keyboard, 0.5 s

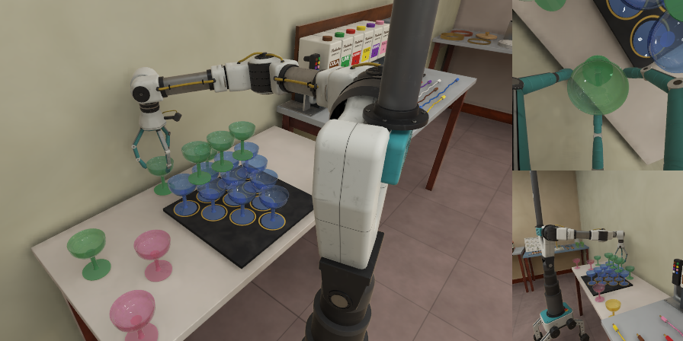R -331 643 1024, 0 100 0, -32 0 -95, 85, tips 0 -48 199, 43 25 199, -42 24 199. Base. Camera 771, 0 55 84, 100 0 0

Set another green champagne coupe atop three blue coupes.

> r119 q1 x15
